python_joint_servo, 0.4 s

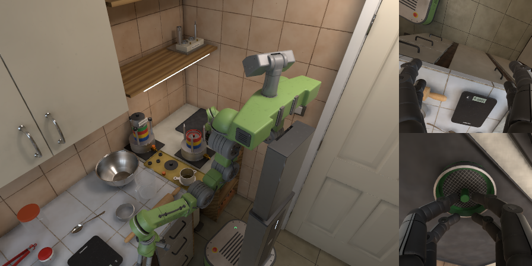R joints 1 -5 47 56 137 108 94, 555 -241 34, 16 -15 -98, 64 77 -1, 19, tips 18 -18 146, 18 17 147, -18 17 147, -18 -17 147. L joints 90 -5 68 54 108 161 -45, 78 638 183, 0 0 -100, -45 89 0, 126, tips 18 74 147, 18 -74 147, -18 -74 147, -18 74 147. Torso joints 842. Base. Camera -384 824 1221, 55 -55 -63, -71 -71 0
right.servo_j([0.019, -0.085, 0.824, 0.981, 2.399, 1.880, 1.637])
right.gripper.move(0.019)
right.move_thumb(0.018, -0.018, 0.146)
right.move_index(0.018, 0.017, 0.147)
right.move_middle(-0.018, 0.017, 0.147)
right.move_ring(-0.018, -0.017, 0.147)
left.servo_j([1.577, -0.086, 1.190, 0.944, 1.889, 2.814, -0.787])
left.gripper.move(0.126)
left.move_thumb(0.018, 0.074, 0.147)
left.move_index(0.018, -0.074, 0.147)
left.move_middle(-0.018, -0.074, 0.147)
left.move_ring(-0.018, 0.074, 0.147)
torso.move(0.842)
base.move(0.000, 0.000, 0.000)

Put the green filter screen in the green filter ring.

right.servo_j([0.018, -0.086, 0.814, 0.984, 2.406, 1.866, 1.647])
right.gripper.move(0.000)
right.move_thumb(0.018, -0.012, 0.146)
right.move_index(0.018, 0.011, 0.147)
right.move_middle(-0.018, 0.012, 0.147)
right.move_ring(-0.018, -0.012, 0.147)
